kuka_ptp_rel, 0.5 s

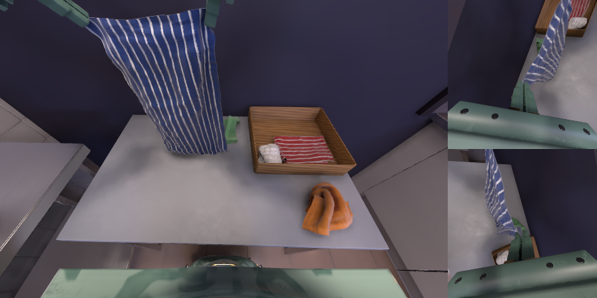R joints 152 12 -112 88 -82 73 -39, 515 24 1271, 51 24 -82, 86 -8 51, 2. L joints 140 61 -97 103 133 -91 -16, 519 270 1271, 55 -31 -77, -83 -13 -54, 1. Torso joints 308. Base. Head 0 52. Camera 153 0 1337, 61 0 -79, 0 -100 0

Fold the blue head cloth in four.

R: PTP_REL {A1 -0.61, A2 2.70, A3 2.15, A4 6.28, A5 2.91, A6 1.14, A7 2.57}
R: GRIP(5.6)
L: PTP_REL {A1 1.34, A2 3.77, A3 -1.09, A4 5.31, A5 6.78, A6 -4.27, A7 3.52}
L: GRIP(0.0)
